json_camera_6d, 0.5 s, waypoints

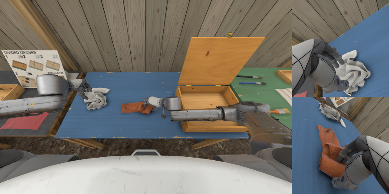R 25 83 743, -18 47 87, -83 -54 12, 44, tips 14 21 134, 25 81 135, 7 81 136, -11 81 131. L -363 -19 608, 0 57 82, 11 82 -57, 41, tips 14 -22 134, 25 -79 135, 6 -79 135, -11 -80 131. Base. Head 0 55. Camera 686, 0 -57 -82
{"right": {"position": [0.025, 0.083, 0.743], "rotation": [-0.525, 0.700, -0.484, -0.832, -0.540, 0.122], "gripper": 0.044, "thumb": [0.014, 0.021, 0.134], "index": [0.025, 0.081, 0.135], "middle": [0.007, 0.081, 0.136], "ring": [-0.011, 0.081, 0.131]}, "left": {"position": [-0.363, -0.019, 0.608], "rotation": [0.994, -0.090, 0.067, 0.112, 0.817, -0.566], "gripper": 0.041, "thumb": [0.014, -0.022, 0.134], "index": [0.025, -0.079, 0.135], "middle": [0.006, -0.079, 0.135], "ring": [-0.011, -0.080, 0.131]}, "base": [0.000, 0.000, 0.000], "head": [0.000, 0.960]}

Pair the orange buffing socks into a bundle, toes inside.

{"right": {"position": [0.024, 0.088, 0.752], "rotation": [-0.526, 0.700, -0.483, -0.832, -0.541, 0.122], "gripper": 0.030, "thumb": [0.015, 0.028, 0.134], "index": [0.025, 0.074, 0.135], "middle": [0.007, 0.073, 0.136], "ring": [-0.011, 0.075, 0.131]}, "left": {"position": [-0.363, -0.019, 0.608], "rotation": [0.994, -0.085, 0.064, 0.107, 0.816, -0.569], "gripper": 0.042, "thumb": [0.014, -0.022, 0.134], "index": [0.025, -0.080, 0.135], "middle": [0.006, -0.079, 0.135], "ring": [-0.011, -0.080, 0.131]}, "base": [0.000, 0.000, -0.001], "head": [-0.007, 0.960]}
